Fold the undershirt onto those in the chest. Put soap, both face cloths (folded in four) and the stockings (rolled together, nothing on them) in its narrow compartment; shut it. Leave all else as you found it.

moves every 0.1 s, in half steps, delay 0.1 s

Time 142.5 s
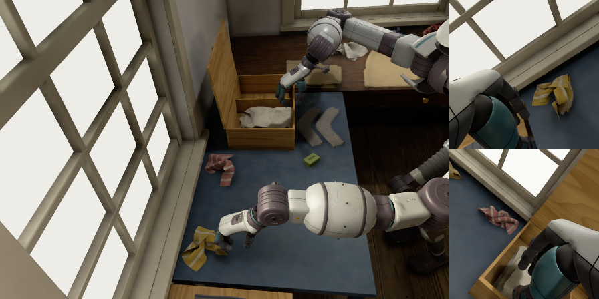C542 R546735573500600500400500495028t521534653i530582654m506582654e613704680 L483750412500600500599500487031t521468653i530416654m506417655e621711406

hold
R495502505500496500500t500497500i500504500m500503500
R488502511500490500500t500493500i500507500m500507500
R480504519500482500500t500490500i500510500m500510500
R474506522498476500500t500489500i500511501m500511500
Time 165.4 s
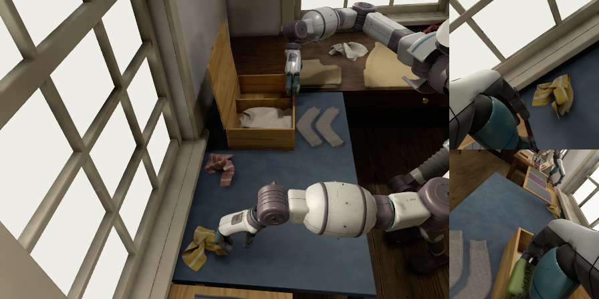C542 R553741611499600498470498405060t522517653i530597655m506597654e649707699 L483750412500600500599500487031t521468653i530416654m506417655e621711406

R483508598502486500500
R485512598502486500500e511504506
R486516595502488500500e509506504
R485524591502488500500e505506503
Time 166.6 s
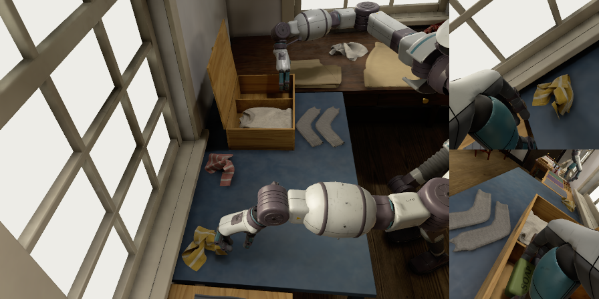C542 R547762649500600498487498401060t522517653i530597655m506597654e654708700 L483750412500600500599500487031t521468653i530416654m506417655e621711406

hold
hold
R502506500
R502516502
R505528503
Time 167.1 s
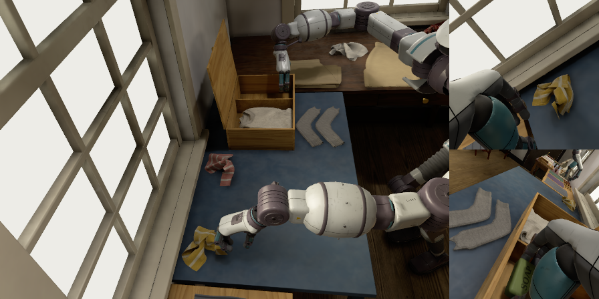C542 R547762649499600498487498401060t522517653i530597655m506597654e654708700 L483750412500600500599500487031t521468653i530416654m506417655e621711406

R505534505
R505540505
R503544503
R502548502
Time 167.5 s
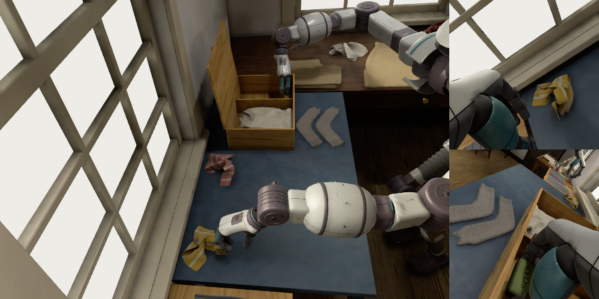C542 R548769650500600498487498401060t522517653i530597655m506597654e655708701 L483750412500600500599500487031t521468653i530416654m506417655e621711406

R500548502
R500542500
R500536500
R500526500
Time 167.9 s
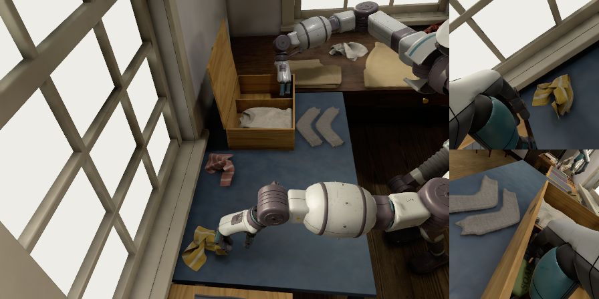C542 R548779650500600498487498401060t522517653i530597655m506597654e654709700 L483750412500600500599500487031t521468653i530416654m506417655e621711406

R500518502
hold
hold
hold
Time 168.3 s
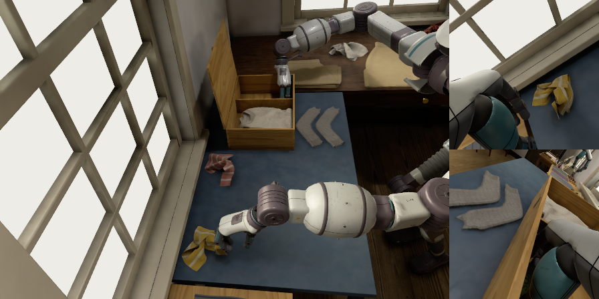C542 R548783650500600498487498401060t522517653i530597655m506597654e654709700 L483750412500600500599500487031t521468653i530416654m506417655e621711406

R500500498
R500502498
hold
hold
hold
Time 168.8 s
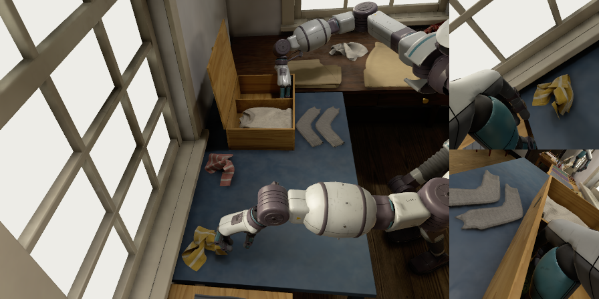C542 R548783650500600498487498401060t522517653i530597655m506597654e654709700 L483750412500600500599500487031t521468653i530416654m506417655e621711406

hold
R500500500
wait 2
Rt500514499i500491499m500495499
Rt499500500i500499500m500499500
Rt500499500i500501500m500501500
hold
Rt501500500i500501500m500501500
Ri500501500m500501500
Rt500496500i500506500m500506500
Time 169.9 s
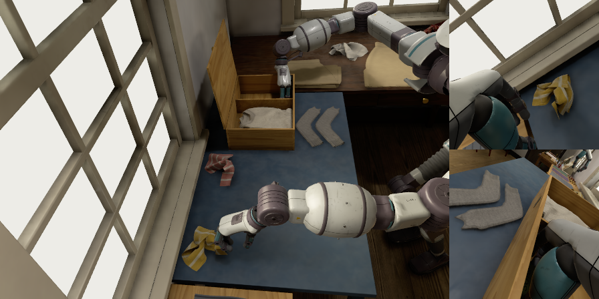C542 R548783650500600498487498401064t522514653i530599655m506599655e654709700 L483750412500600500599500487031t521468653i530416654m506417655e621711406

Rt500496500i500507500
Ri500505500m500504500
Rt500499500i500501500
Rt500501500
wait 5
R500488500
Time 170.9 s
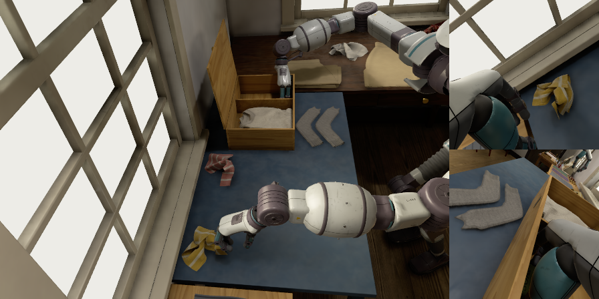C542 R548783650500600498487498401072t522511653i530605655m506604655e654709700 L483750412500600500599500487031t521468653i530416654m506417655e621711406

R500476500
R498460500
R498450500
R496438501
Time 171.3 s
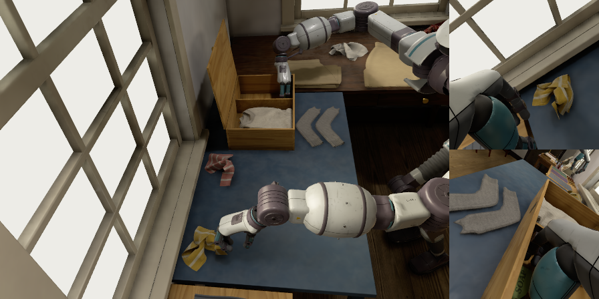C542 R548777650499600498487498401072t522511653i530605655m506604655e654709700 L483750412500600500599500487031t521468653i530416654m506417655e621711406

R496432501
R496430499
R496430499
R495430495500502498500
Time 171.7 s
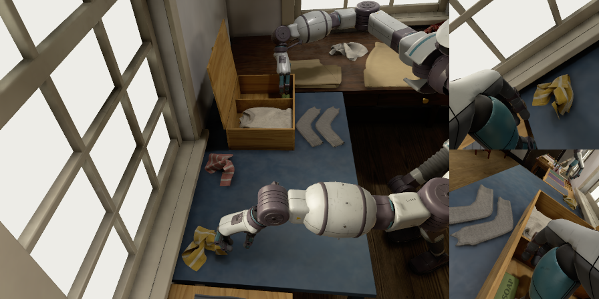C542 R547762650499600498487498401072t522511653i530605655m506604655e655708700 L483750412500600500599500487031t521468653i530416654m506417655e621711406

R496432493500504500500
R496440491500504500500
R498450492500504500500
R499470494
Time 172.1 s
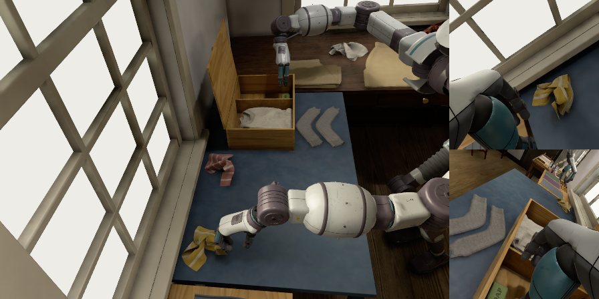C542 R547751649499600498484498401072t522511653i530605655m506604655e654707700 L483750412500600500599500487031t521468653i530416654m506417655e621711406

hold
hold
hold
hold
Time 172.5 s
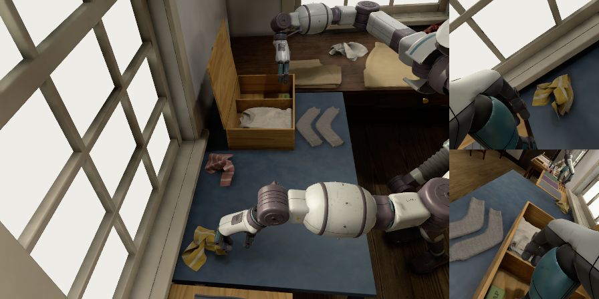C542 R546748648499600498484498401072t522511653i530605655m506604655e654707700 L483750412500600500599500487031t521468653i530416654m506417655e621711406

R495488477500510500500t500501500i500498500m500498500 L506498501500498500500t500501500i500499500m500498500
R491476449502518500500t500505500i500495500m500495500 L513496503500496500500t500505500i500495500m500495500
R487462421502526500500t500508500i500492500m500491500 L517492504500496500500t500507500i500493500m500493500
R486458409502530500500t500511500i500490500m500489500 L519492504500494500500i500495500
